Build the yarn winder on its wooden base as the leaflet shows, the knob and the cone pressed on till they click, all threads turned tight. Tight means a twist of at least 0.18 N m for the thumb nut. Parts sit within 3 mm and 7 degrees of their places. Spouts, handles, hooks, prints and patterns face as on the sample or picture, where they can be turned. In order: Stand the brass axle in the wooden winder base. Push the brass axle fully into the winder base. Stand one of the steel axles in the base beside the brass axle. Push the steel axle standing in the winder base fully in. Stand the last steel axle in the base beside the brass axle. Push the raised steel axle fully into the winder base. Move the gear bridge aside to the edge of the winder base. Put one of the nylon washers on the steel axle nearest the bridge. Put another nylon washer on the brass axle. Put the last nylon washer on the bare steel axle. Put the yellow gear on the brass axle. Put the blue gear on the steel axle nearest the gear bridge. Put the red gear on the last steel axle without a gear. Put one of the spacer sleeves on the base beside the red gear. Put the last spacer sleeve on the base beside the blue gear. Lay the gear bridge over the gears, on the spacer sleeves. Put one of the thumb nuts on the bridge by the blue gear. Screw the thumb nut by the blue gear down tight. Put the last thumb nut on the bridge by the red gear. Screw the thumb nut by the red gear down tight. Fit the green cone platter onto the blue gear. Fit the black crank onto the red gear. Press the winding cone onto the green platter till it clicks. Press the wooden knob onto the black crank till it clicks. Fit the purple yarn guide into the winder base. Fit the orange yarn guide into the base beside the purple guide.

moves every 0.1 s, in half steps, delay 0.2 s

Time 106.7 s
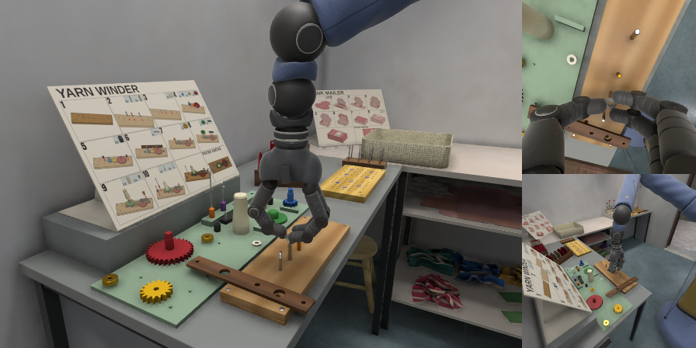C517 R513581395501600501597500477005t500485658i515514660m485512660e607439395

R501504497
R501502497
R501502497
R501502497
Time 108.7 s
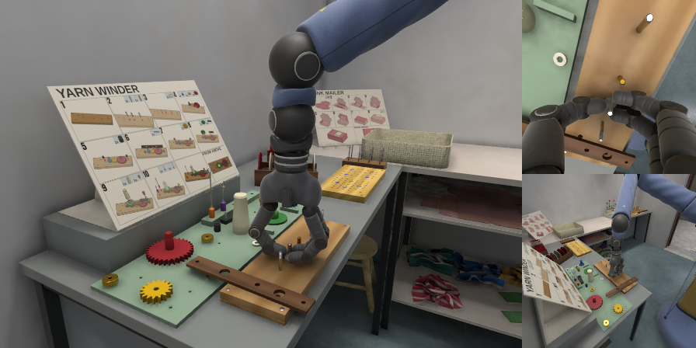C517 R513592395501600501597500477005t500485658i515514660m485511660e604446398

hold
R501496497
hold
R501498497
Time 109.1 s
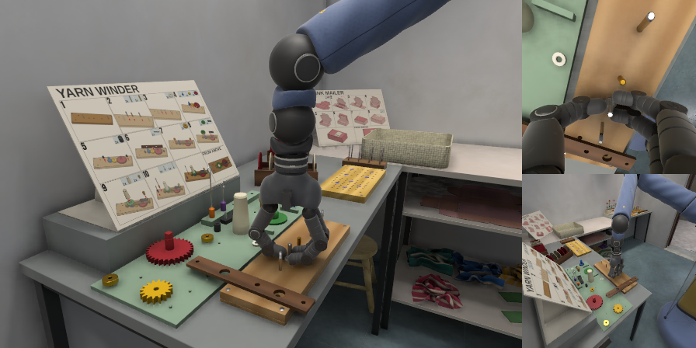C517 R513592395501600501597500477005t500485658i515514660m485511659e604446398

hold
R501496497
hold
hold
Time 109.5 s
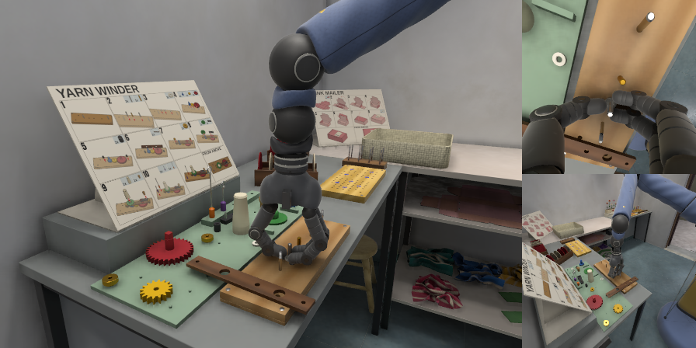C517 R513592395501600501597500477005t500485658i515514660m485511659e604446398

Ri500496498
Ri500497499
Rt500501500i500499500
Rt500499500i500501500m500501500
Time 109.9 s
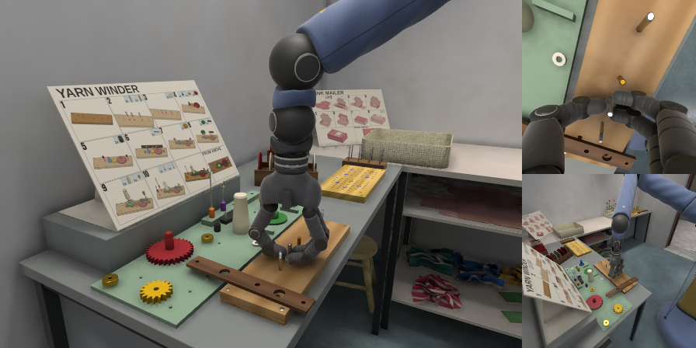C517 R513592395501600501597500477005t500485658i515514660m485511659e604446398

Rt500497500i500503500m500503500
Rt500496500i500504500m500504500
Rm500505500
Rm500504500
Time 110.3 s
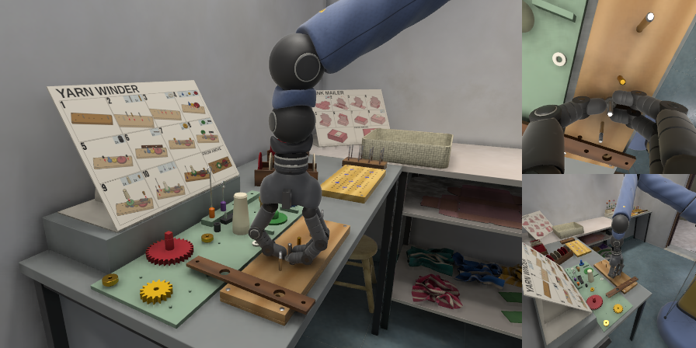C517 R513592395501600501597500477007t500484658i515515660m485512659e604446398

hold
R501496497
R501488497m500501501
R501478497
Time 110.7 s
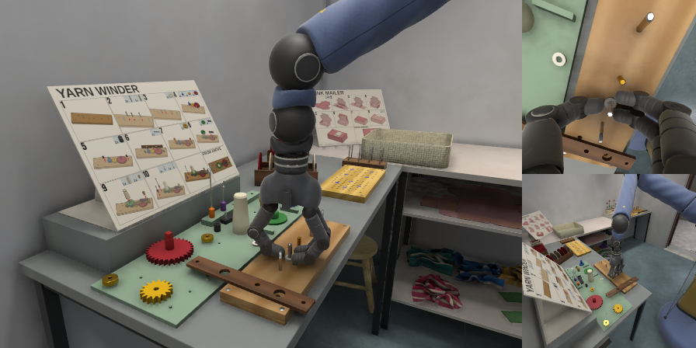C517 R513592395501600501597500477014t500481658i515518660m485517659e604446398

R501462497
R500450500500496500500
R495444504500484500500
R491446510500474500500
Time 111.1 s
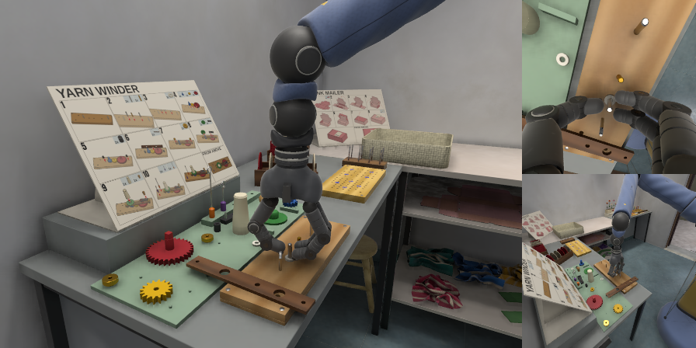C517 R513588395501600501597500477014t500481658i515518660m485518660e606444397

R483460517500468500500
R479474523500464500500
R479488523498462501500
R480496525500462500500
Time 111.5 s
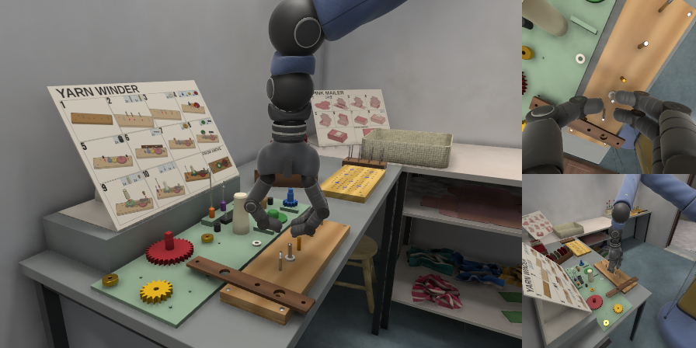C517 R511578398500600501600500493014t500481658i515518660m485518660e606437393

R481498522501462502500
R481500522501462502500
R482502520500464500500
R480506521500464500500
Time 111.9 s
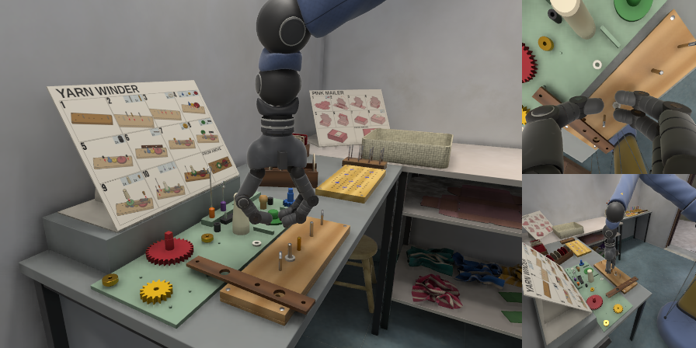C517 R506577404500600500598500522014t500481658i515518660m485518660e601435393

R480508521501462502500
R483510522501462502500
R484512519501462502500
R484518519500464500500
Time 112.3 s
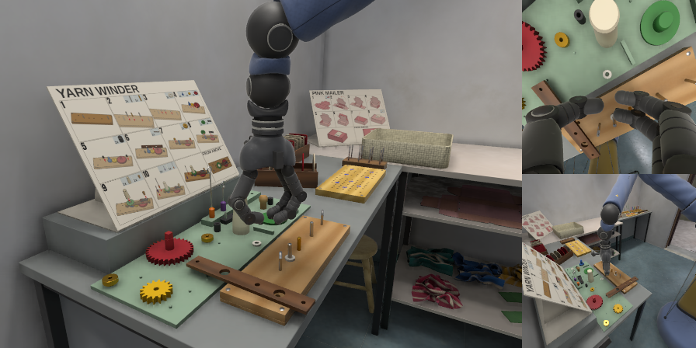C517 R502579408500600500588500547014t500481658i515518660m485518660e595433393

R485526517500464500500
R487530516501466502500
R493532509501472502500
R497528503501482502500
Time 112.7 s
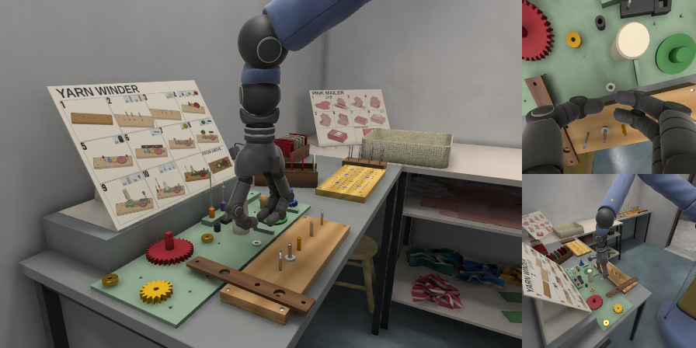C517 R498583413501600499572500570014t500481658i515518660m485518660e587433394

R497514499503492501500
R501502497
R501496497
hold
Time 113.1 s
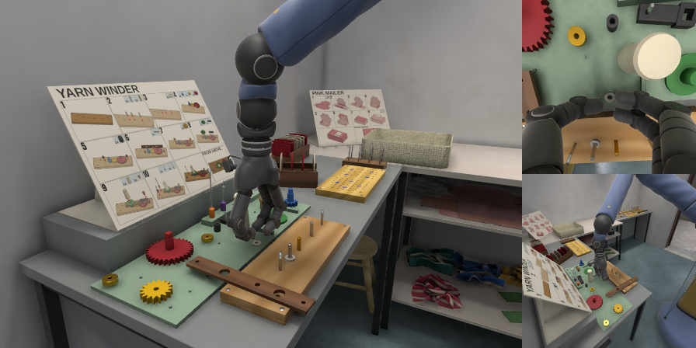C517 R497590415500600500561500580014t500481658i515518660m485518660e584435395

R501500497
R499512498
R499524498
R499522498
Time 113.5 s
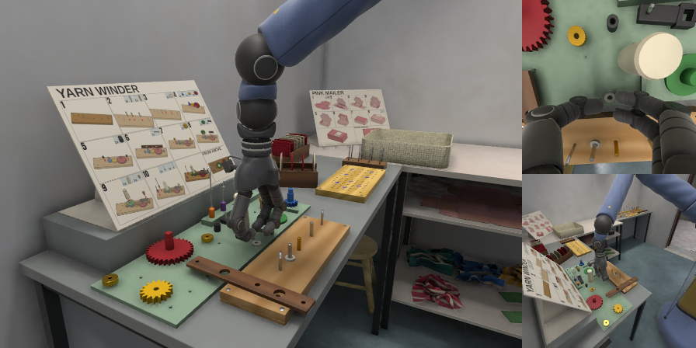C517 R497590415500600500561500579014t500481658i515518660m485518660e584435395

R501514497
R501506497
R503504497
R501502497
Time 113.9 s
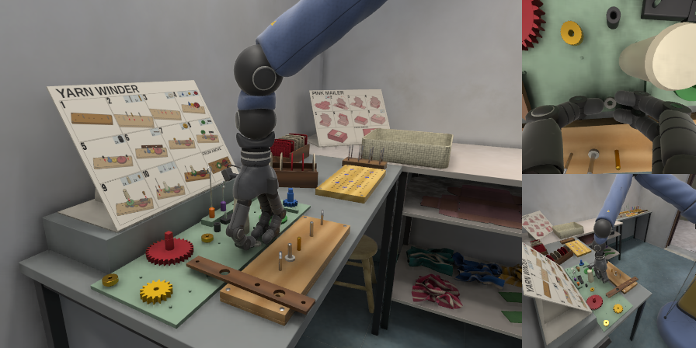C517 R496595415500600500561500579014t500481658i515518660m485518660e582438397

hold
hold
Rt500505500i500495500m500495500
hold
Ri500495500m500495500
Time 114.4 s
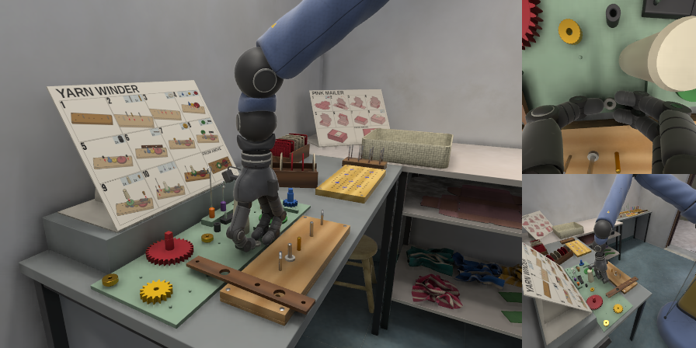C517 R497595415500600500561500579014t500481658i515518660m485518660e581438397

Rt500503500i500495500m500495500
Rt500500499i500500499m500499500
Rt500502499i500499499m500498499
Rt500502498
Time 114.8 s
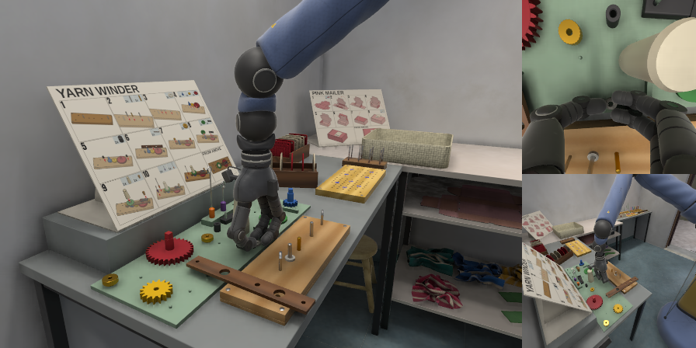C517 R497595415500600500561500579006t500485659i515513660m485513660e581438397

Rt500503499i500498500m500497499
hold
Rt500502499
Ri500499500
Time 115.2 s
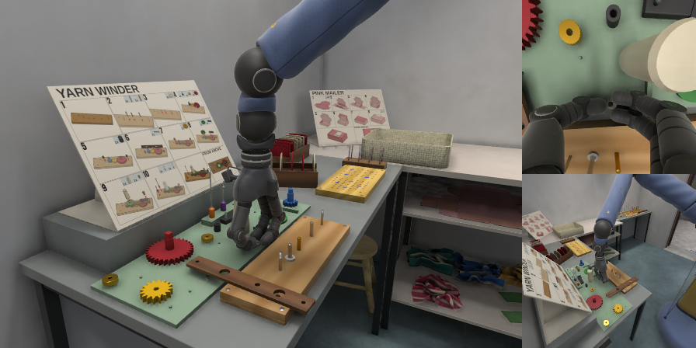C517 R497595415500600500561500579006t500485658i515513659m485514660e581438397

R503498497
R503488497
R504474494500504500500
R510454492500514500500
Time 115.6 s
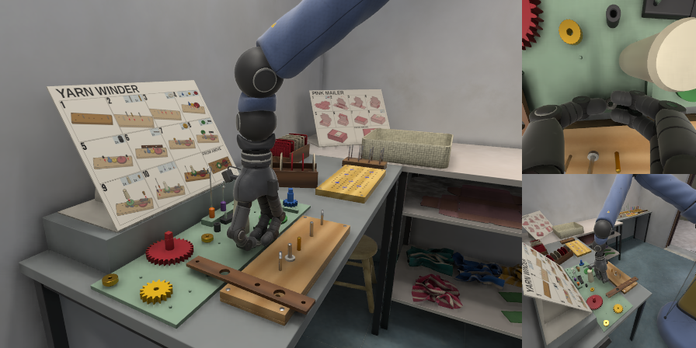C517 R497595415500600500561500579005t500485658i515512659m485513660e581438397

R519442488500524500500
R530444484500530500500
R539452478500534500500
R543460477499538498500
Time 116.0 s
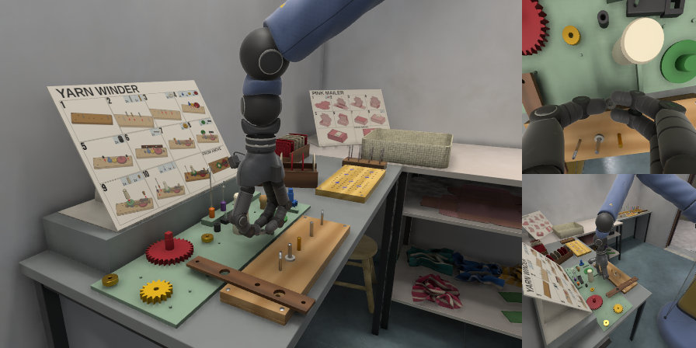C517 R499586413499600500570500571005t500485658i515512660m485513660e587435395

R546468474499538498500
R547476473499538498500
R552484473500536500500
R546502476500530500500
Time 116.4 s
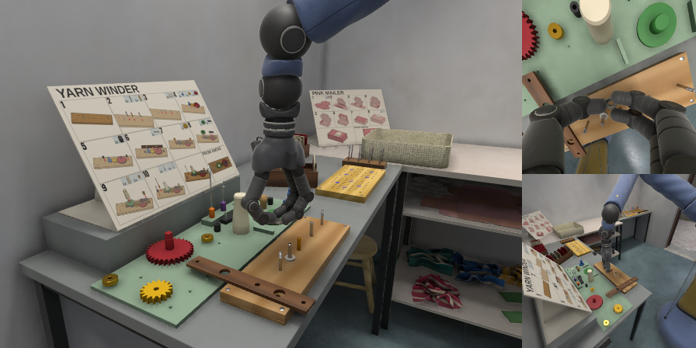C517 R509579409499600500587500550005t500485658i515512660m485513660e601433392

R537520479499522498500
R519528488499514498500
R508526493499508498500
R502514495m500496498
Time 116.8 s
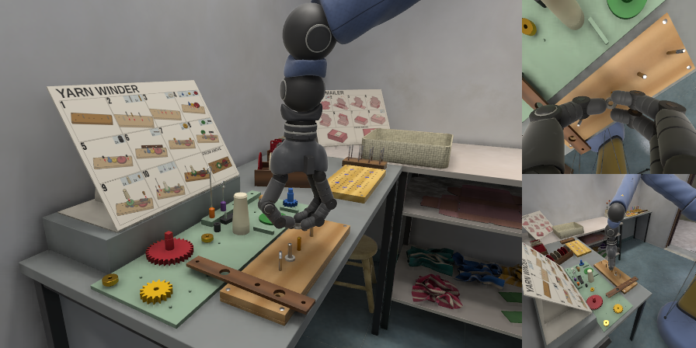C517 R518580405499600500595500531005t500485658i515512660m485513660e611436392

hold
hold
hold
hold
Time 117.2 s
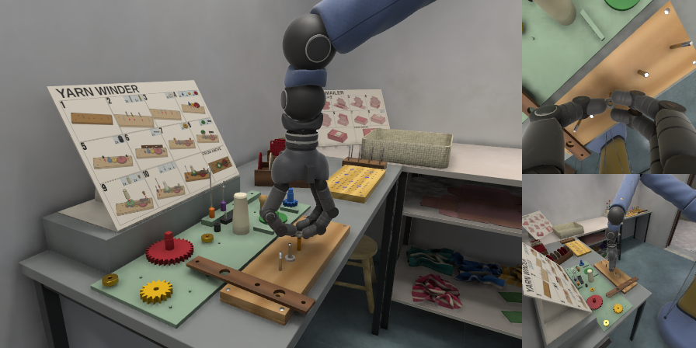C517 R518583404500600500596500529005t500485658i515512660m485513660e611438393

R502500499t500502500i500500501m500497498
R503504501503502501500
R502506499
R501504497t500502499i500498499m500498500
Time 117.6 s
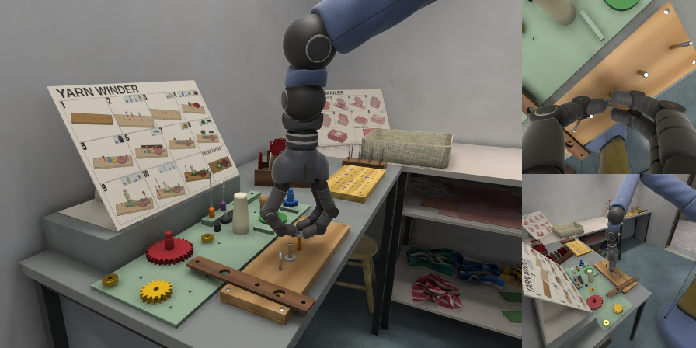C517 R518584404500600500596500529005t500485658i515512660m485513660e611438393

R501502497
R501502497
R501502497t500503498i500497498m500498499
R501502497
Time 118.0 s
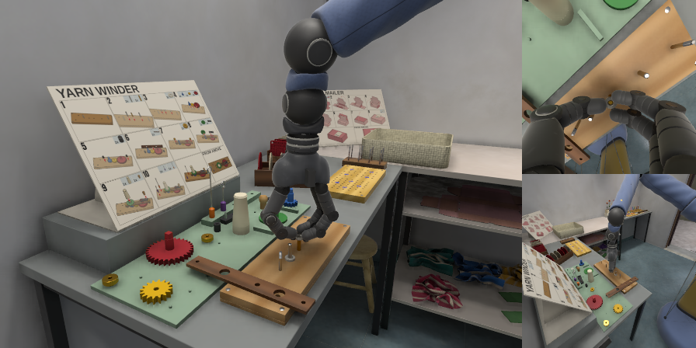C517 R518585405500600501596500528005t500485659i515513661m485512660e611439394

R501504497
R501506497
R501508497
R501508497
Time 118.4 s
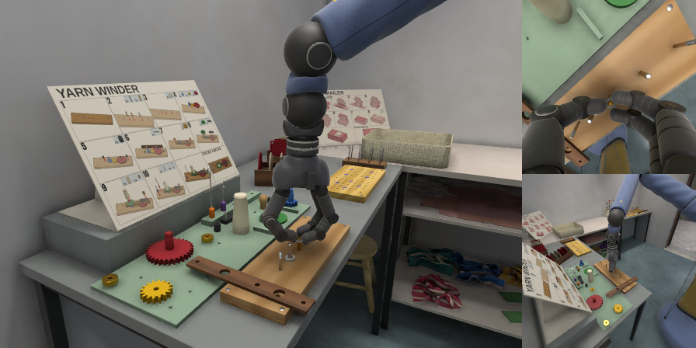C517 R518587405500600501596500528005t500485659i515513661m485512660e611440394

R501508497
R501508497
R501510497
R501508497
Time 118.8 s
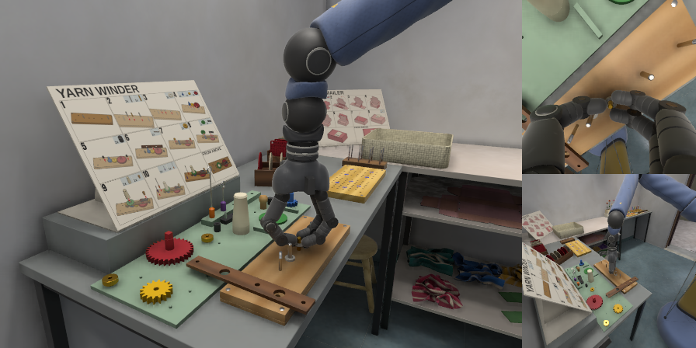C517 R518589405500600501596500528005t500485659i515513661m485512660e610442395

R501506497
R501504497
R501502497
R501502497
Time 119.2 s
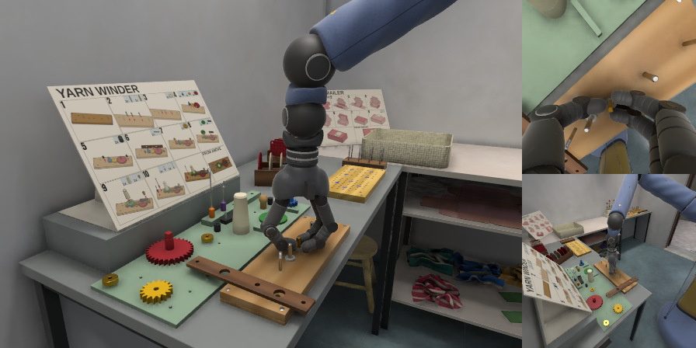C517 R518591405500600501596500528005t500485659i515513661m485512660e610443396

R501504497
R501498497
hold
hold
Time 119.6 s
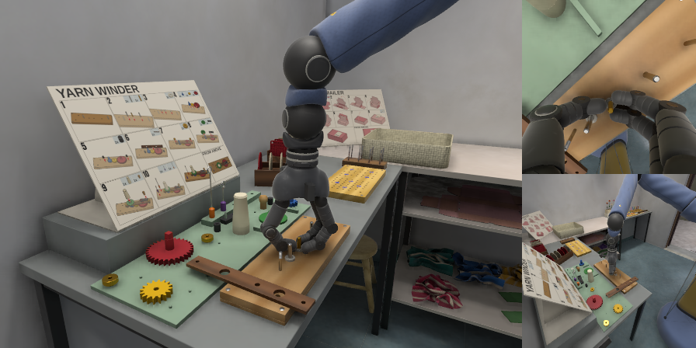C517 R518592404499600501596500528005t500485658i515513660m485512660e609444396

R501496497
hold
hold
hold
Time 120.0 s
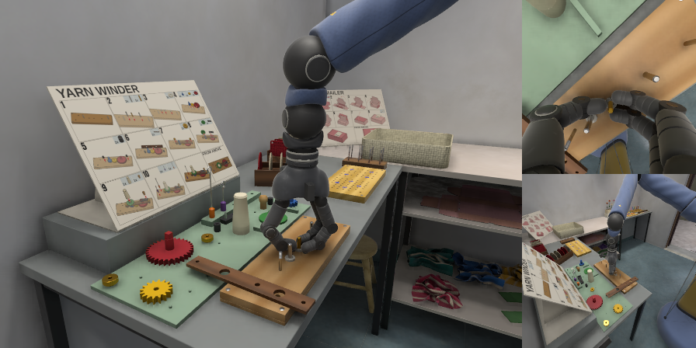C517 R518592405500600501596500528005t500485658i515513660m485512660e609444396

Ri500498499m500499499
Rt500500499i500501499m500502499
Rt500497500i500504499m500505500
Rt500496501i500505500m500506501
Rt500496501
hold
